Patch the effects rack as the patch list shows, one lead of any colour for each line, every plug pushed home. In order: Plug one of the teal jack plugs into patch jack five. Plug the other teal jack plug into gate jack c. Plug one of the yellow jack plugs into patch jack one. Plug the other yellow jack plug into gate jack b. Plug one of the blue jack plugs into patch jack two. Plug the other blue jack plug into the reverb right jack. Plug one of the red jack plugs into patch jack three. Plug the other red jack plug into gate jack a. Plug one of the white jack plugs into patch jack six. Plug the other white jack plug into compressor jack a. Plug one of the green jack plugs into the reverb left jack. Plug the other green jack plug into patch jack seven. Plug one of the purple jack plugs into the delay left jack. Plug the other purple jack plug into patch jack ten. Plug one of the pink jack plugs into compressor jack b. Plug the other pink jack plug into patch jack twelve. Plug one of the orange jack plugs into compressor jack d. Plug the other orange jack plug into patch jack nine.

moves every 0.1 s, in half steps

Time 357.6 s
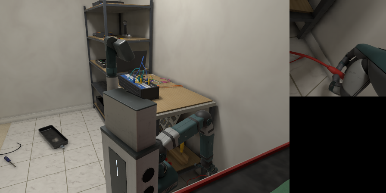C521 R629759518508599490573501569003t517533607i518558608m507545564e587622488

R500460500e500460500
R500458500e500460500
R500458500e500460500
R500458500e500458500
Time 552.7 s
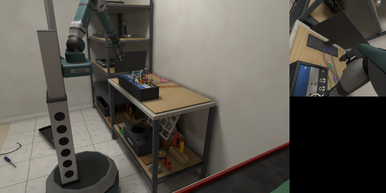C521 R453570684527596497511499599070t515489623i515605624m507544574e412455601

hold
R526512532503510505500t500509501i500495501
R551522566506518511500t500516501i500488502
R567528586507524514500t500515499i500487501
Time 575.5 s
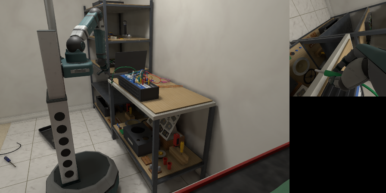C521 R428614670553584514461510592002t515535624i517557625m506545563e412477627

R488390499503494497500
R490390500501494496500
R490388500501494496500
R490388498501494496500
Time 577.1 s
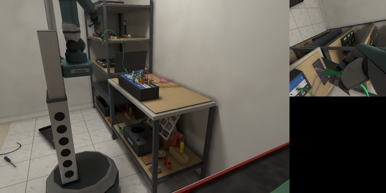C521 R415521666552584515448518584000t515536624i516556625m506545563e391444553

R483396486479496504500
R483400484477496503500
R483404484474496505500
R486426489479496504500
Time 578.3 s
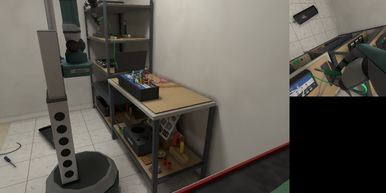C521 R411496661550587499444533576000t515536623i516556625m506545563e392444554

hold
R500500500
Rt504521492
hold
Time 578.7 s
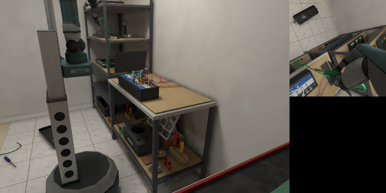C521 R411496661550587499444533576000t515536624i516556625m506545563e392444554

hold
hold
hold
hold
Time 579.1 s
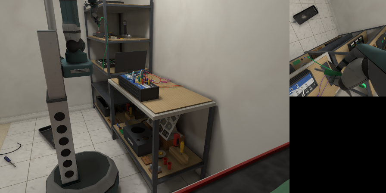C521 R411496661550587499444533576000t516536624i516556625m506545563e392444554

hold
hold
hold
hold
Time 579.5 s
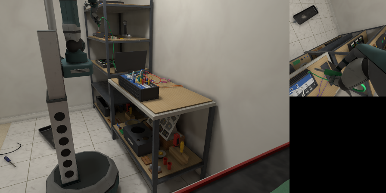C521 R411496661550587499444533576000t516536624i516556625m506545563e392444554

hold
hold
hold
hold
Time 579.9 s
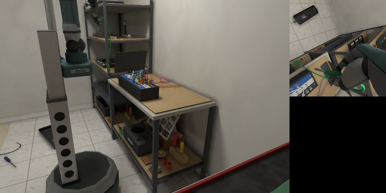C521 R411496661550587499444533576000t516536624i516556625m506545563e392444554

hold
hold
hold
hold
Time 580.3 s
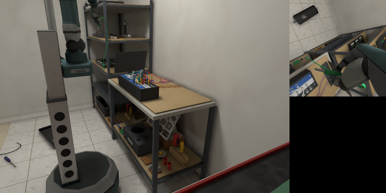C521 R411496661550587499444533576000t516536624i516556625m506545563e392444554

hold
hold
hold
hold
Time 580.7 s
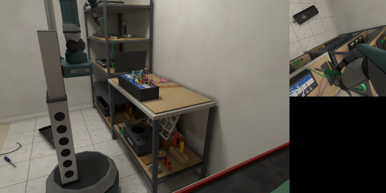C521 R411496661550587499444533576000t516536624i516556625m506545563e392444554

hold
hold
hold
hold
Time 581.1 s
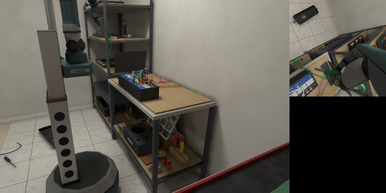C521 R411496661550587499444533576000t516536624i516556625m506545563e392444554

hold
hold
hold
hold
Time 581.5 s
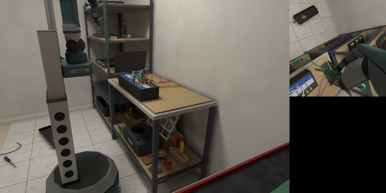C521 R411496661550587499444533576000t516536624i516556625m506545563e392444554

hold
hold
hold
hold
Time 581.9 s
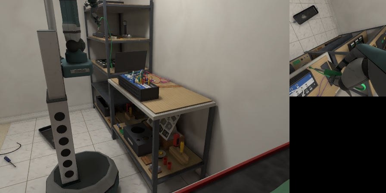C521 R411496661550587499444533576000t516536624i516556625m506545563e392444554

hold
hold
hold
hold
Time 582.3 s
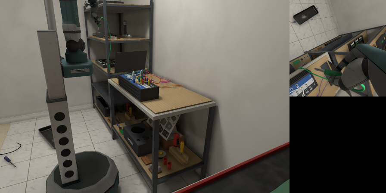C521 R411496661550587499444533576000t516536624i516556625m506545563e392444554

hold
hold
hold
hold
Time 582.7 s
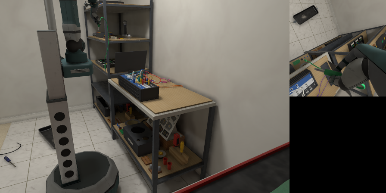C521 R411496661550587499444533576000t516536624i516556625m506545563e392444554

hold
hold
hold
hold
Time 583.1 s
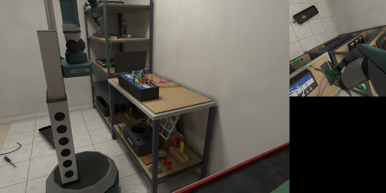C521 R411496661550587499444533576000t516536624i516556625m506545563e392444554

hold
hold
hold
hold
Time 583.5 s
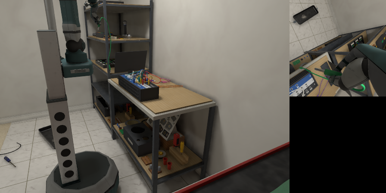C521 R411496661550587499444533576000t516536624i516556625m506545563e392444554

hold
hold
hold
hold
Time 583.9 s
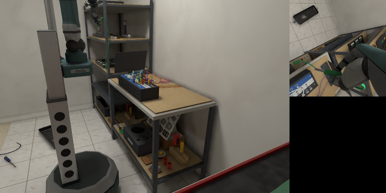C521 R411496661550587499444533576000t516536624i516556625m506545563e392444554

hold
hold
hold
hold
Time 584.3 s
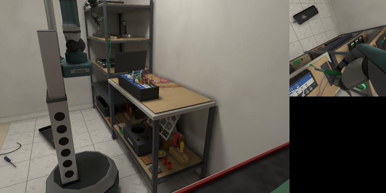C521 R411496661550587499444533576000t516536624i516556625m506545563e392444554

hold
hold
hold
hold
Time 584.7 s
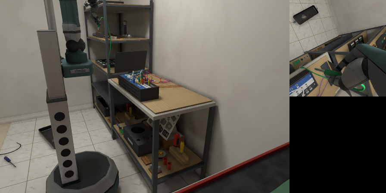C521 R411496661550587499444533576000t516536624i516556625m506545563e392444554

hold
hold
hold
hold
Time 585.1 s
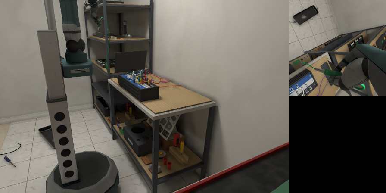C521 R411496661550587499444533576000t516536624i516556625m506545563e392444554

hold
hold
hold
hold
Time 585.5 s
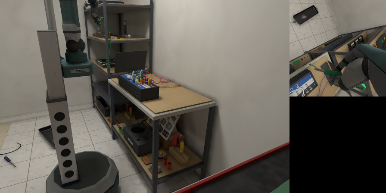C521 R411496661550587499444533576000t516536624i516556625m506545563e392444554

hold
hold
hold
hold
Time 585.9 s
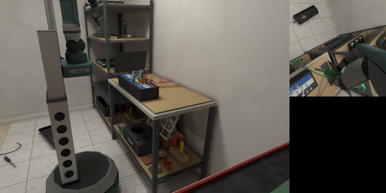C521 R411496661550587499444533576000t516536624i516556625m506545563e392444554

hold
hold
hold
hold
